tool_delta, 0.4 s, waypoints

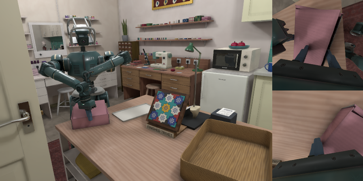R -311 492 1046, 13 99 -5, -85 13 52, 0. L -345 446 1174, 6 96 -27, -26 28 92, 59. Base. Camera 557, -1 29 96, 100 4 0

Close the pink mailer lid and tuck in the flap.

R499500500500499499500 L500500503493500501499 B500501500
